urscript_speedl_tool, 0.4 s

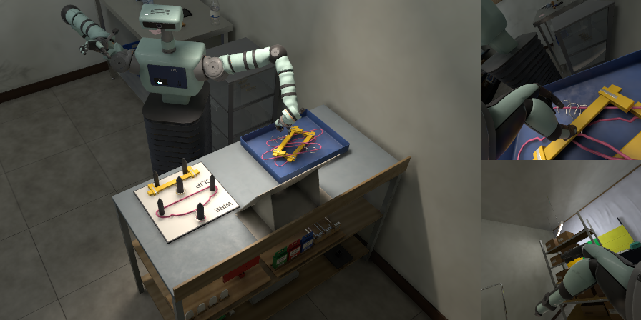R -553 938 1568, 48 6 -88, -74 -51 -44, 81, tips 13 -10 103, 18 89 104, 3 90 105. L 246 1437 1694, 32 94 12, 77 -19 -61, 24, tips 13 -14 104, 13 -65 105, 5 -36 62. Base. Camera 2349, 1 69 72, 100 -2 0

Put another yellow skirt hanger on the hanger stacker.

speedl(in_tool([0.000, -0.001, 0.001, 0.00, 0.00, 0.00]), a=5) # right
rq_move(0) # right
set_thumb([0.000, 0.000, 0.000]) # right
set_index([0.000, 0.000, 0.000]) # right
set_middle([0.000, 0.000, 0.000]) # right
speedl(in_tool([0.049, 0.000, 0.080, 0.07, 0.09, -0.29]), a=5) # left
rq_move(180) # left
set_thumb([0.000, 0.000, 0.000]) # left
set_index([0.000, 0.000, 0.000]) # left
set_middle([0.000, 0.000, 0.000]) # left
set_base([0.000, 0.000, 0.000])
